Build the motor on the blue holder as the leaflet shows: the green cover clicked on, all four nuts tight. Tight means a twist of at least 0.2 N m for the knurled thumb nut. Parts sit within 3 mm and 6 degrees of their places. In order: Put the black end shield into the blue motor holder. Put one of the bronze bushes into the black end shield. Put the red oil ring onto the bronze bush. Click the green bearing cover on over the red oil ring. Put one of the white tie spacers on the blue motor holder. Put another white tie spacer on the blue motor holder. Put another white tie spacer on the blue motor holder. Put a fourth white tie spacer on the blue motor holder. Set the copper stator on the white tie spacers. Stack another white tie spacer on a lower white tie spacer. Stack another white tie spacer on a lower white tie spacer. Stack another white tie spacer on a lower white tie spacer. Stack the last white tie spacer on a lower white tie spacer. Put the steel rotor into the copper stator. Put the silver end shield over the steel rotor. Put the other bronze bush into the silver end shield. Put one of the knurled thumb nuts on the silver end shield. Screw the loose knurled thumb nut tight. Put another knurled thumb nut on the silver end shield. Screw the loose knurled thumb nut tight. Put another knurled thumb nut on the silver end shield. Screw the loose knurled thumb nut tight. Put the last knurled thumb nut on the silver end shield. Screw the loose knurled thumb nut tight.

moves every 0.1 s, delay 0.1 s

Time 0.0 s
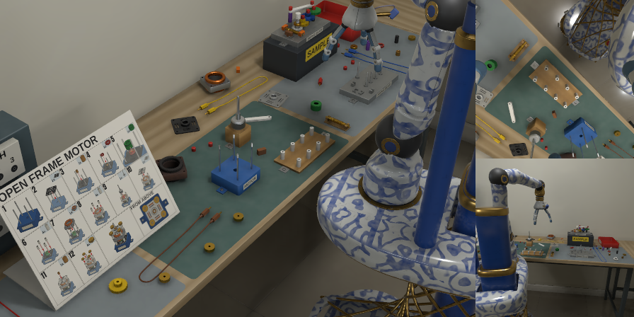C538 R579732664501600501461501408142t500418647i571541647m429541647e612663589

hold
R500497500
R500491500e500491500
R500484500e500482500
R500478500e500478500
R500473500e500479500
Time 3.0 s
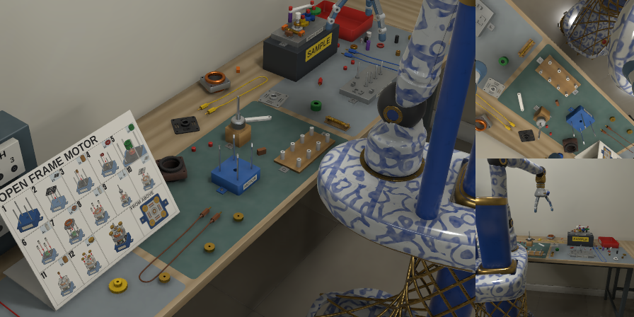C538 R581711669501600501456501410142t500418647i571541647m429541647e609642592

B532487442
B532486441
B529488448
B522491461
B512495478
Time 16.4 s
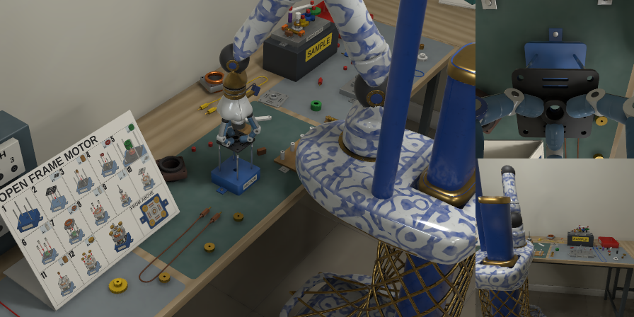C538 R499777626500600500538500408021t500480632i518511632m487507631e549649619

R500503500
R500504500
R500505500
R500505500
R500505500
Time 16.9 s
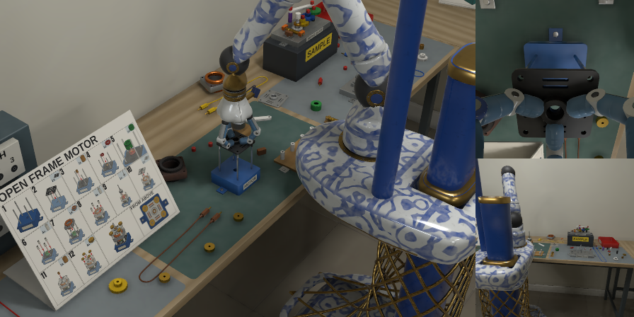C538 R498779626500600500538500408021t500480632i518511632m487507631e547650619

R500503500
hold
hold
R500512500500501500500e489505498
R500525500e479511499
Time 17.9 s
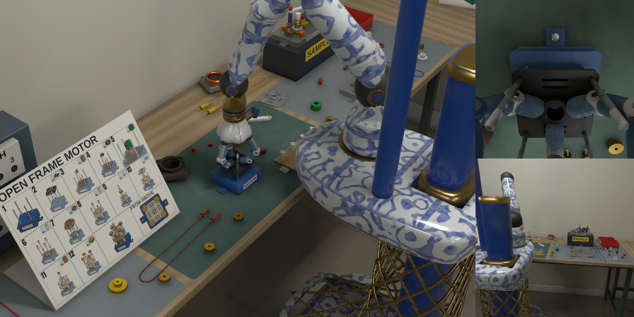C538 R498796625500600500538500407021t500480632i518511632m487508631e533659620

R500511500
hold
R500501500
hold
hold
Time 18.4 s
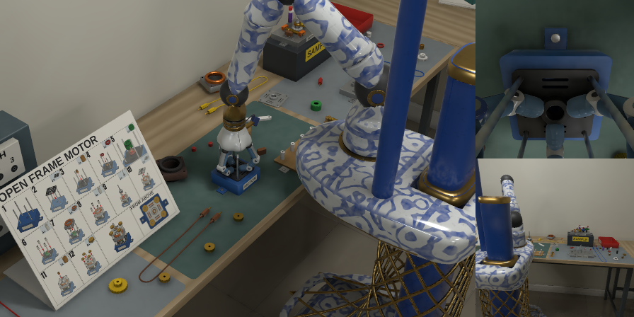C538 R498801625500600500538500407021t500480632i518511632m487508631e529662621

Rt500505497i493496496m505497497
R500498500t500499500i499500500m501500500
Ri501500500m499500500
R500498500t500498500i502501500m499501500
Rt500498500m498501500
R500496500t500497500i502501500m498501500
R501482500t500497500i503502500m495503500
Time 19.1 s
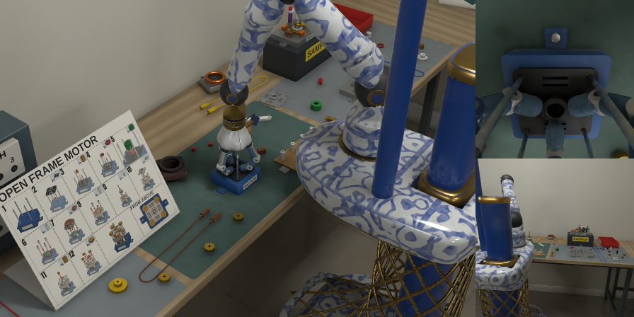C538 R498800625500600500538500407026t500477632i520512632m485509632e530661621

R501466500i502501500m494504500
R501454500m494503500
R501448501499501500500t500499501m496502501
R503446504499505499500
R507450509500510499500
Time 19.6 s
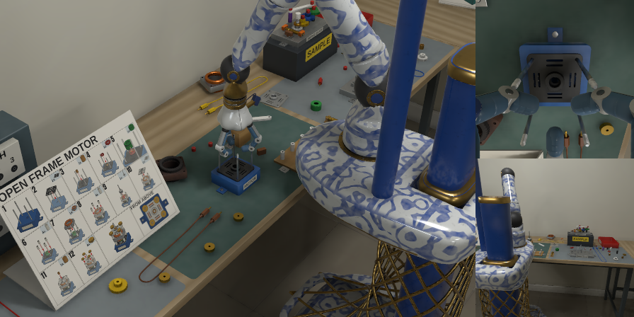C538 R499778626499600500536500407035t500474632i522513632m478513632e550648619

R516464523500513499500i500500501
R526481535500514499500
R529499541499515499500
R530512542500515500500
R529521541500515499500e494503511
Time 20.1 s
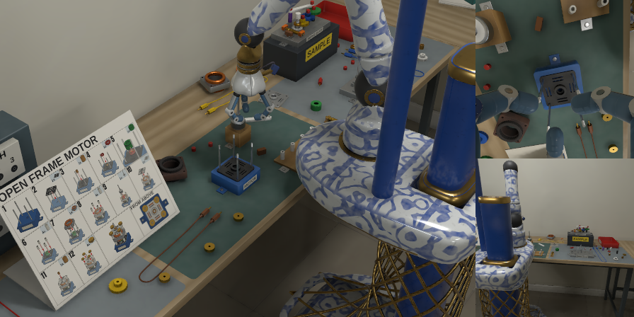C538 R510767642499600499512499401035t500474633i522513633m478513633e562644621

R529525540500515499500
R527529538501515500500
R524528533501514500500
R516518520501509499500
R506506507
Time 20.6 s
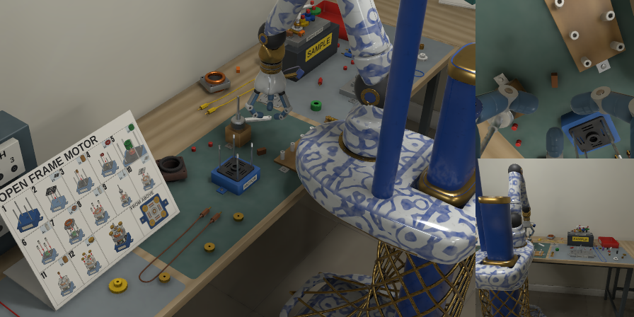C538 R524780660499600499487499401035t500474633i522513633m478513633e556648630

hold
hold
hold
hold
R499500500
hold
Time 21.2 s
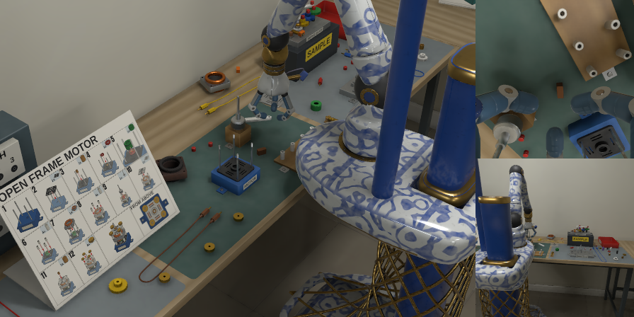C538 R525781662500600500484500401035t500474633i522513633m478513633e555649631

hold
hold
B500498500
B500491500
B500482500
B500473500
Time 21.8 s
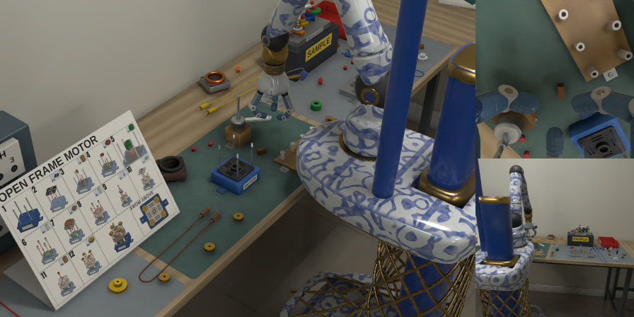C538 R527781664500600500484500401035t500474633i522513633m478513633e558649634

B500465499
B501459499
B501453500
B500448500
B500445499
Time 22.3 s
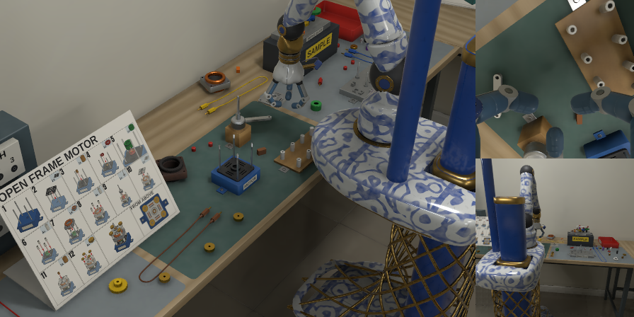C538 R540781681500600500484500401035t500474633i522513633m478513633e572649653

B500445499
B501447500
B501448500
B500453499
B500459500
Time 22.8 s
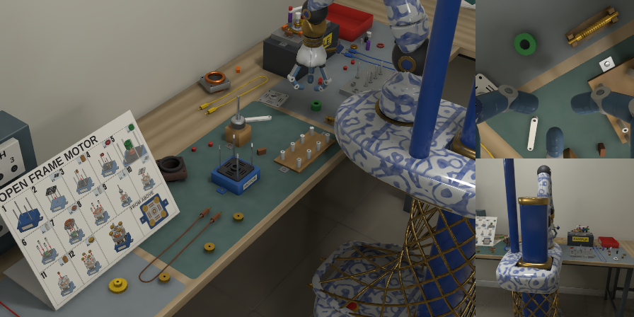C538 R558781705500600500484500401035t500474633i522513633m478513633e589649676

B500466500
B500474500
B500483500
hold
hold
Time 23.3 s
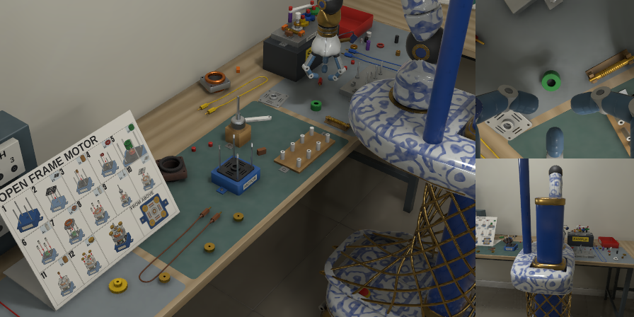C538 R567781716500600500484500401035t500474633i522513633m478513633e597649685

hold
hold
hold
hold
R511500518500505500500t500503500i498498500m502499500
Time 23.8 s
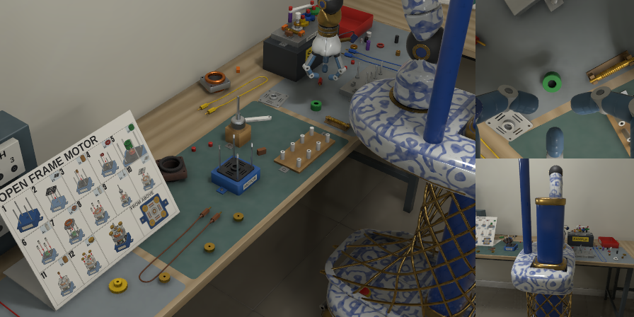C538 R567781716500600500484500401035t500474633i522513633m478513633e597649685

R522500536500509500500t500502499i497498499m503498499
R530500540500511500500t500505497i493496496m507496496
R535500536500511500500t500501499i498499499m502499499
R538500533500511500500t500504499i495497498m505497498
R539500532501511500500t500499502i503501502m497501502
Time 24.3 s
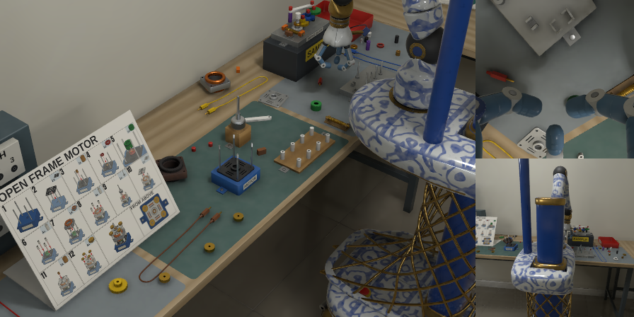C538 R581781733500600499467499406025t500478631i517510631m483510631e602650695

R539499532501511500500
R539499532501511499500
R538500534500511499500
R536501535500511500500e506509520
R535502537501511500500
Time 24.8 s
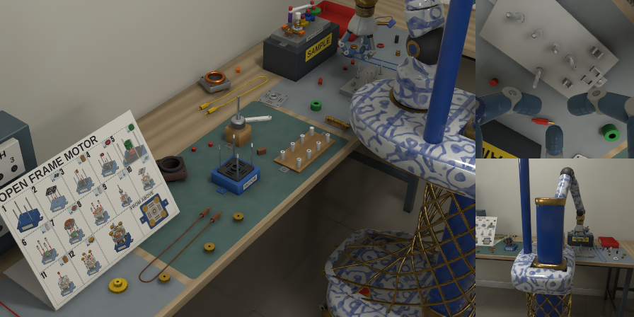C538 R602781752500600499448499415029t500477633i520511632m480511632e608653705

R533502537501511499500
R532503538501511499500
R532504539501511500500
R531504540501511500500
R531505540500511500500
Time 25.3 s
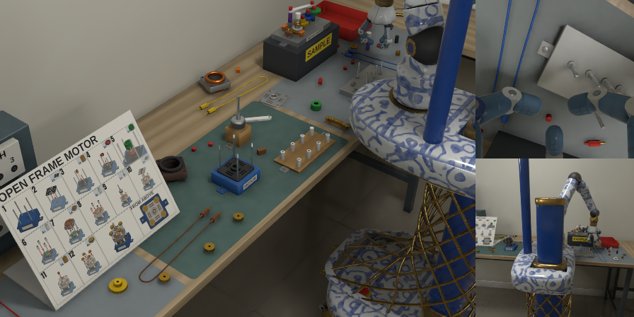C538 R621783772500600499431499428029t500477633i520511633m480511632e613661719

R531507539501511500500
R531509539501512499500
R531511538501511499500e508529527
R528515536501510500500
R522522528501509500500
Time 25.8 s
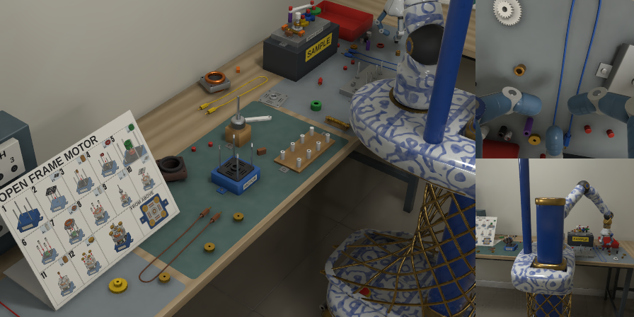C538 R638788794500600499417500444029t500477633i520511633m480511632e619676734

R514526517501507500500
R506518508
hold
hold
hold
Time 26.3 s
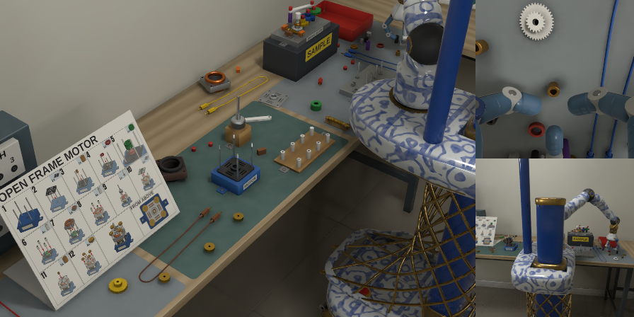C538 R643797800500600499413500451029t500477633i520511633m480511632e622684739

R499516501501501500500
R498531501
R499530501
R499521501
R500511500
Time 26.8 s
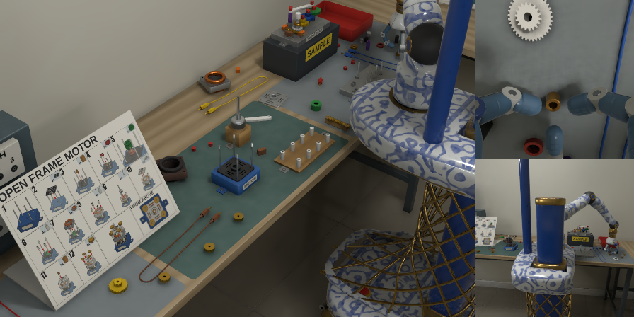C538 R642808801500600500413500451029t500477633i520511633m480511632e622691743

hold
hold
R500500500
Rt500504500i497499500m502499500
Rt500506500i496498500m504498500
Ri496498500m504498500
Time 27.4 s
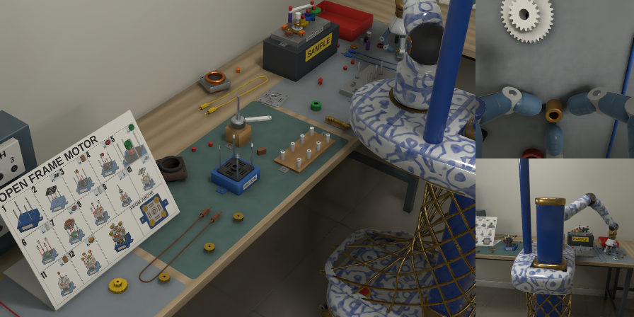C538 R642810801500600500413500451027t500479633i519511633m481511632e623691743

Rt500504500i496498500m504498500
Rt500503500i496498500m504498500
Rt500503500i496498500m504498500
Rt500504500i496497500m504498500
Rt500504500i496497500m504498500
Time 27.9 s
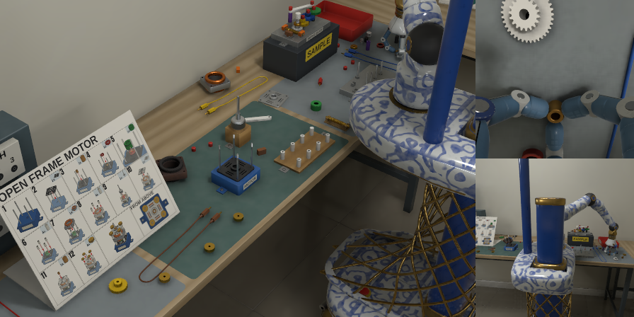C538 R642810801500600500413500451014t500485633i513508633m487507632e623691743

Rt500500499i499499499m501500499
Rt500502497i495497496m504498497
Rt500506495i491495493m508495494
Rt500508495i489494492m510494493
R500497500
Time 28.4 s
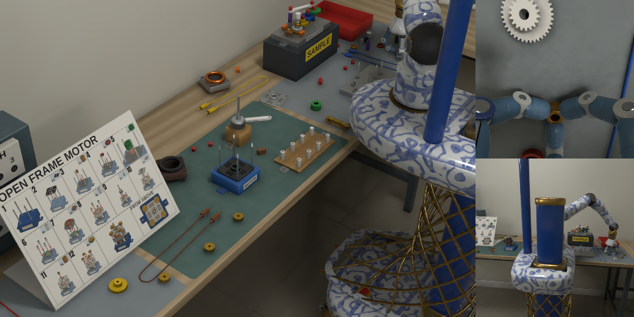C538 R642810801500600500413500451010t500487632i511507632m488506632e623691743

R500487499
R498475497t500504498i493496496m507497496
R489466490e487473485
R478465480t500505497i493496495m507497495
R469469472499501500500
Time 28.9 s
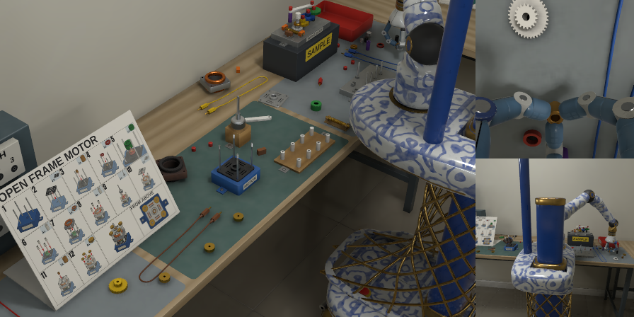C538 R639798798500600501413500451010t500487632i511507632m488506632e618680737

R466475467i492495494m508496495
R465481464499501500500t500506496i491494493m509495494
R465484461i490494493
R465485459
R467486458499501500500e483477468
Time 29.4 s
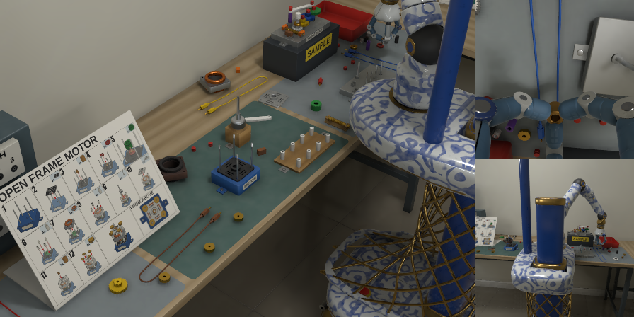C538 R621786779500600501412501453010t500487632i511507632m488506632e609663720

R468488457
R468489456
R471489455499501500500
R472489454
R473490453
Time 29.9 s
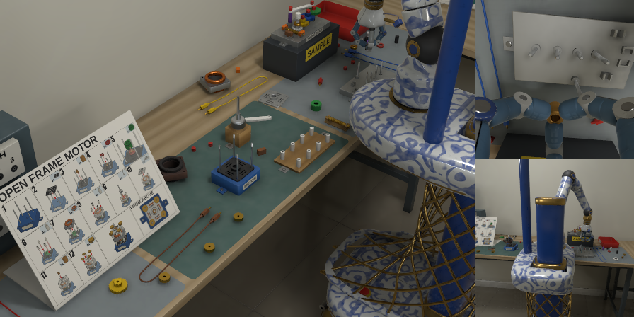C538 R604779755500600502411501454010t500487632i511507632m488506632e604652701

R473490453498501500500
R468490458
R461489464m510496493
R458490468499501500500e495495475
R457490469
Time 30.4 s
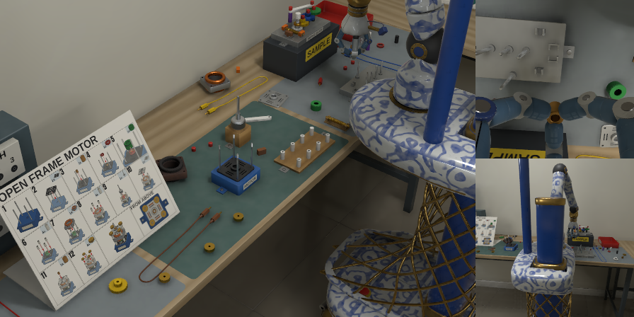C538 R586774733501600501410501456010t500487632i511507632m488506632e604646684

R458491467
R461493464499501501500
R463494460
R466494458
R469495456499501500500
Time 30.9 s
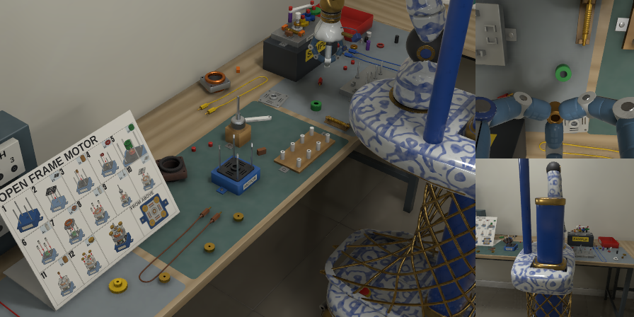C538 R566770715500600501410501457010t500487632i511507632m488506632e603645676

R473496454
R476497452
R478497451
R474498454499501500500
R468500458e483505484
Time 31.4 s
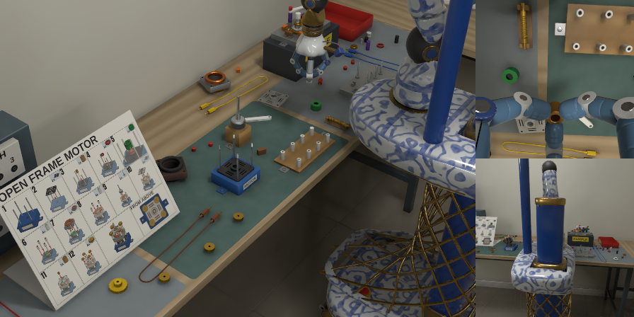C538 R550768687501600501409501458010t500487632i511507632m488506632e601645667

R463501462499501501500
R460501464
R459501464
R460501463500501500500
R462502461
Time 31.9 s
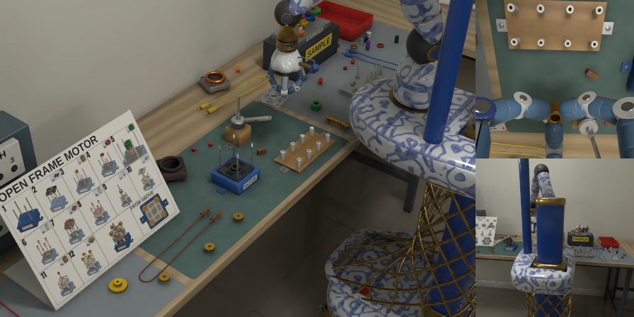C538 R529768666501600501408501460010t500487632i511507632m488506632e587651658

R463503460
R465503460499501501500e478517479
R466504458
R468505457
R469507457
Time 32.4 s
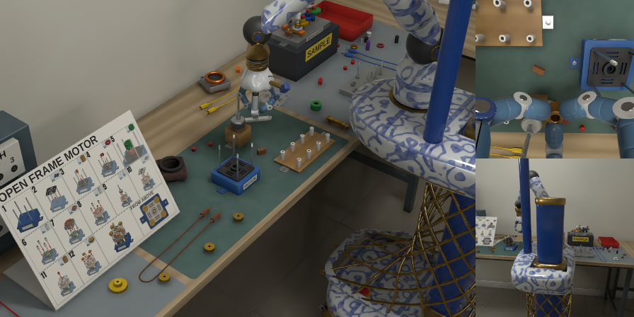C538 R510770643501600501408502462010t500487632i511507632m488506632e575661647

R472513458500501501500
R477521463
R486534479
R495545495
R499543501
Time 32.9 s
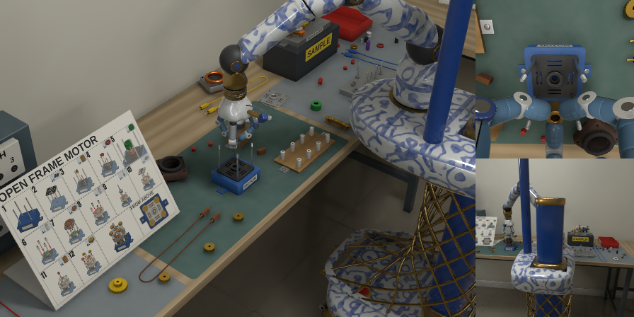C538 R499783626501600501407502463010t500487632i511507632m488506632e564676638

R501533501499500501500i490493492
R501519500
hold
hold
hold
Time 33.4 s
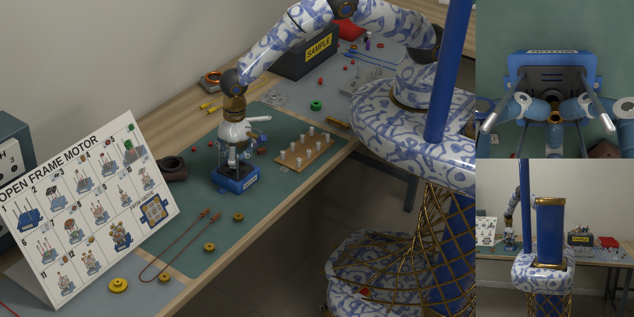C538 R499795626501600500407501462010t500487632i511507632m488506632e561680638

R500501501
R500503502
R500505502
R500505502
R500504502
R500504501
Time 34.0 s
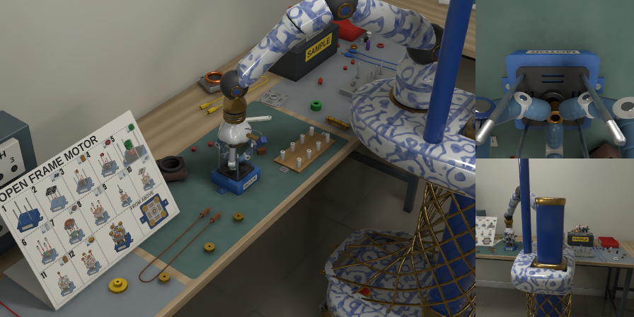C538 R499797626500600500407500462010t500487632i512507632m488506632e560681638

R500505501
R500505500
R500505500
R500505500
R500503500
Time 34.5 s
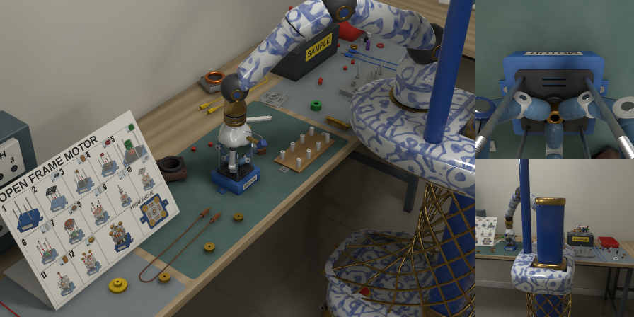C538 R499799627500600500407500462010t500487632i512506632m488506631e559682638

hold
hold
R500500500
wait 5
R500500501t500503499i495497497m505498497
R500499501t500500499i499500500m501500500
Rt500499500i501500500m499500500
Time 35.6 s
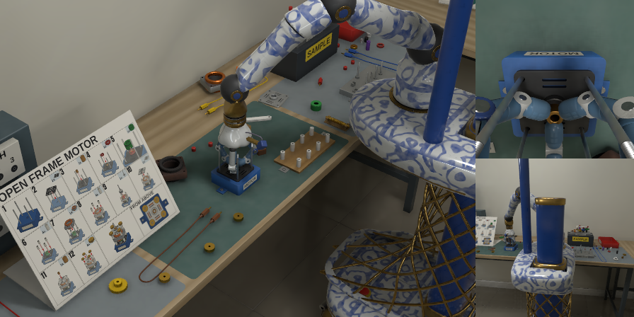C538 R499799627500600500407500462011t500486632i512507632m488506632e559682638

R500499500t500498500i501501500m498501500
R500498500t500498500i502501500
R500495500t500497500m498502500
R501483500t500495500i505503500m496503500
R501468500
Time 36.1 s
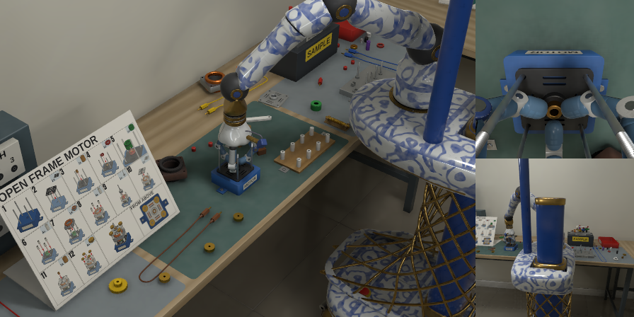C538 R499796627500600500407500462019t500482632i515508632m485508632e561680638

R501455500
R502450503m498501501
R509457514500502500500m499501501
R518467527500503499500
R525479536500503499500
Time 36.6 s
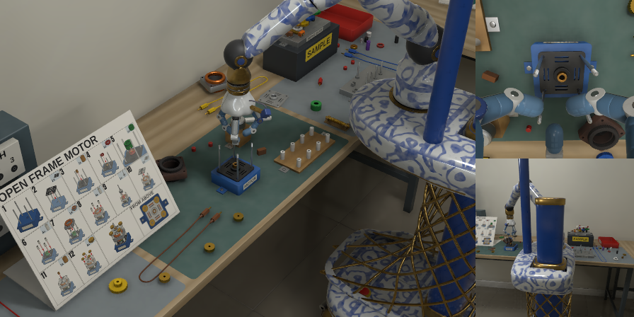C538 R502775631499600500407499464025t500479632i518510633m482510633e569669642

R528487541500503499500
R530492544500503499500
R530494544500503499500
R530495543501504499500e520484515
R530496543501504499500e520486514
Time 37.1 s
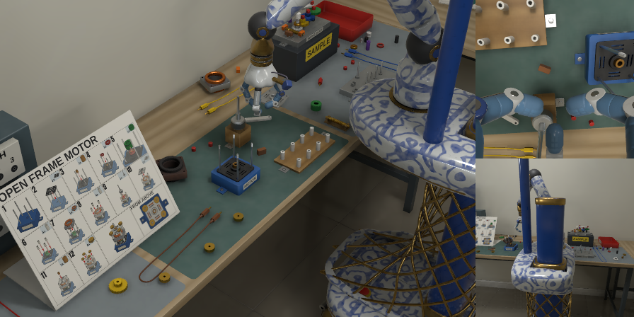C538 R519768656500600500404500470026t500479632i518510633m482510633e583654655

R531497544500503499500e519487516
R531498545500503499500
R530499545501504499500
R529499544501504500500
R530499544500503500500
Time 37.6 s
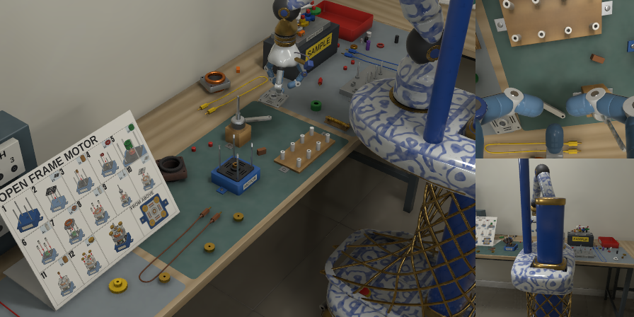C538 R536767680499600500403499477026t500479632i518510633m482510633e593647664

R531499544500503499500
R530500543501503499500
R529501543501504499500
R530501544501504499500
R530501544501503500500
